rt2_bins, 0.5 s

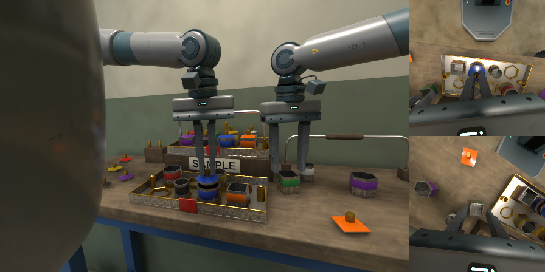R 531 -296 68, 0 0 -100, -26 97 0, 56. L 441 -105 92, 0 0 -100, -15 99 0, 13. Camera 30 -207 256, 95 24 -20, 23 -97 -6

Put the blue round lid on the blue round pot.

0 128 127 111 127 128 129 143 128 129 119 128 128 128 255
